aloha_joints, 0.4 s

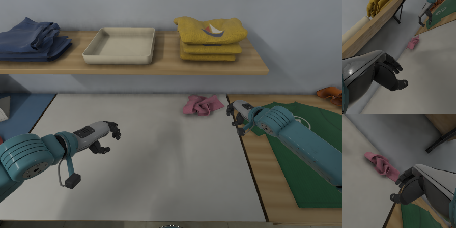R joints 28 44 -36 101 23 -48 33, 550 -260 84, 24 4 -97, 96 17 24, 31, tips 15 24 124, 21 70 125, 4 70 125. L joints 3 52 -18 140 31 -57 22, 389 192 157, 23 -13 -97, -84 48 -26, 31, tips 15 -24 124, 21 -70 125, 4 -70 125. Torso joints 353. Base. Head 0 50. Camera 130 0 606, 65 0 -76, 0 -100 0
[0.044, 0.904, -0.322, 2.439, 0.547, -1.001, 0.386, 0.33, 0.015, -0.024, 0.124, 0.021, -0.070, 0.125, 0.004, -0.070, 0.125, 0.488, 0.766, -0.636, 1.765, 0.406, -0.835, 0.575, 0.33, 0.015, 0.024, 0.124, 0.021, 0.070, 0.125, 0.004, 0.070, 0.125, 0.353, 0.000, 0.000, 0.000, -0.001, 0.867]

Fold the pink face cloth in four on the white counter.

[0.043, 0.905, -0.321, 2.439, 0.547, -0.999, 0.386, 0.34, 0.015, -0.023, 0.124, 0.021, -0.070, 0.125, 0.004, -0.070, 0.125, 0.659, 0.654, -0.697, 1.496, 0.503, -0.794, 0.440, 0.33, 0.015, 0.024, 0.124, 0.021, 0.071, 0.125, 0.004, 0.070, 0.125, 0.353, 0.000, 0.000, 0.000, -0.001, 0.864]
